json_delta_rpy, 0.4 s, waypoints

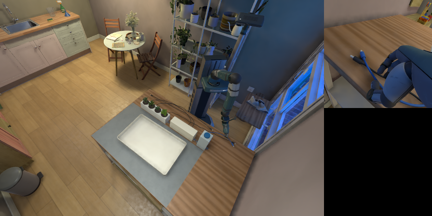R 600 50 850, 20 37 -91, 89 -46 1, 10, tips 17 30 106, 18 64 107, 6 44 75. Base. Camera 1271 -690 2159, -63 6 -77, 8 100 2

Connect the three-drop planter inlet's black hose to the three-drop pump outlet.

{"arm": {"position": {"x": -20.2, "y": -12.8, "z": 0.6}, "rotation": {"roll": -0.4, "pitch": 0.7, "yaw": -0.7}, "thumb": {"thumb_x": 0.5, "thumb_y": -0.9, "thumb_z": -0.4}, "index": {"index_x": -0.1, "index_y": 0.0, "index_z": 0.0}, "middle": {"middle_x": -0.1, "middle_y": -0.2, "middle_z": -0.8}}}
